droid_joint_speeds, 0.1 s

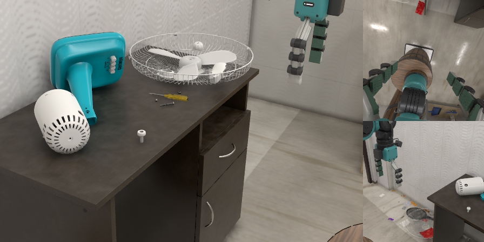R joints 1 -29 88 0 90 -1, 489 -43 368, 0 0 -100, 0 -100 0, 116. Camera 266 836 712, 43 -78 -46, -87 -49 3

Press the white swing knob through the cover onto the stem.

[0.14, 0.31, 0.18, 0.00, 0.00, 0.03, 0.34]
